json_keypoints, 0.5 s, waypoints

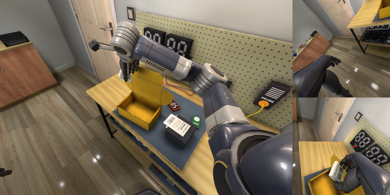R 583 -100 286, 6 7 -100, 94 -34 3, 46, tips 15 15 124, 21 78 125, 4 75 125, -12 70 122, -27 73 109. L 303 379 152, 0 0 -100, -100 0 0, 96, tips 15 12 123, 21 -106 124, 4 -106 125, -13 -107 122, -28 -104 102. Base. Head -20 46. Camera 109 -27 615, 66 -24 -72, -34 -94 0
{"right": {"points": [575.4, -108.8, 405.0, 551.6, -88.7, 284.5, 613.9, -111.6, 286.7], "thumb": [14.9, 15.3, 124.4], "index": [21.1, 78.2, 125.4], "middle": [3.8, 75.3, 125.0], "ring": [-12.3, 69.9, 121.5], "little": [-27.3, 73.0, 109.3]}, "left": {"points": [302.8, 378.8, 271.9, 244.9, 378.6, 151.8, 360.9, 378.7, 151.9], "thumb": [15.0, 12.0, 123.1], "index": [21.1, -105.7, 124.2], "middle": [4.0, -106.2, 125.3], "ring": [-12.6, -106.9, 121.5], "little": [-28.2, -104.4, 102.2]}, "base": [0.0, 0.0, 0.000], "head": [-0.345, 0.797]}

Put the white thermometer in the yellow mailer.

{"right": {"points": [583.2, -96.7, 326.5, 558.6, -88.7, 206.6, 598.9, -120.7, 207.2], "thumb": [16.7, 29.1, 122.4], "index": [20.3, 67.3, 123.6], "middle": [4.4, 73.1, 124.8], "ring": [-12.3, 70.5, 121.5], "little": [-27.2, 72.9, 109.3]}, "left": {"points": [302.7, 378.5, 272.2, 244.8, 378.5, 152.2, 360.8, 378.5, 152.3]}}
